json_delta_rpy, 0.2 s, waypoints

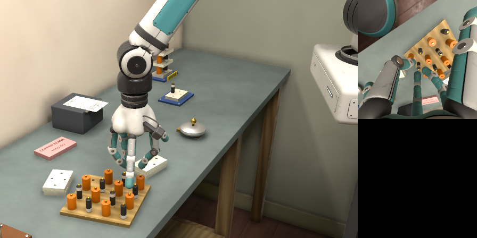R 587 149 96, 0 -1 -100, 97 -24 0, 21, tips 0 -18 147, 113 -37 129, 11 15 146, -11 15 147, -112 -36 129. Camera 437 1116 673, 5 -90 -43, -100 -8 5

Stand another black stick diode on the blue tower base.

{"arm": {"position": {"x": 3.3, "y": 53.5, "z": -2.2}, "rotation": {"roll": 0.3, "pitch": -0.3, "yaw": 1.0}, "grip": 0.13, "index": {"index_x": 0.1, "index_y": -0.1, "index_z": 0.1}, "middle": {"middle_x": 0.1, "middle_y": 0.1, "middle_z": 0.0}, "ring": {"ring_x": -0.1, "ring_y": 0.0, "ring_z": 0.1}, "little": {"little_x": 0.5, "little_y": 0.0, "little_z": 0.0}}}
